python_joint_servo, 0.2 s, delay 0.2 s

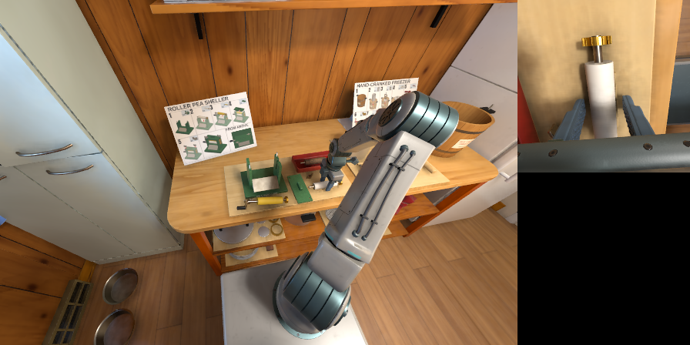R joints 52 43 24 106 -27 36 -102, 475 -279 34, 1 0 -100, -100 -1 -1, 48. Torso joints 492. Base. Camera 1 134 722, 66 -13 -74, -20 -98 0
arm.servo_j([0.915, 0.748, 0.422, 1.853, -0.477, 0.636, -1.789])
arm.gripper.move(0.048)
torso.move(0.492)
base.move(0.000, 0.000, 0.000)

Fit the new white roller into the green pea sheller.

arm.servo_j([0.914, 0.750, 0.421, 1.851, -0.477, 0.636, -1.788])
arm.gripper.move(0.008)
